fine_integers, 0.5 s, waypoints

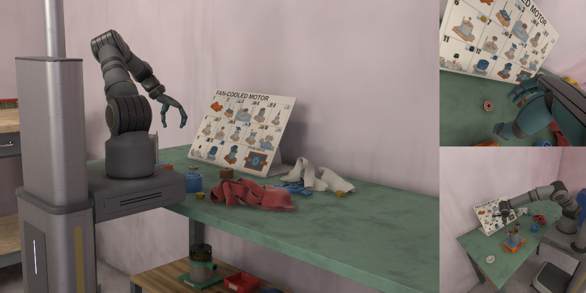R 445 310 162, 0 -1 -100, 73 -68 1, 45, tips 13 10 105, 20 68 106, 5 69 106. Base. Camera -707 -1181 463, 67 72 -20, 73 -68 1
44478,30967,16181,28735,12433,-100,4547,1303,1047,10453,1980,6822,10571,531,6885,10567,0,0,0

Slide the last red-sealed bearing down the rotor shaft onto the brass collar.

49387,25419,6387,29251,11339,21,4569,1313,1067,10450,1977,6779,10571,526,6839,10562,2,4,0
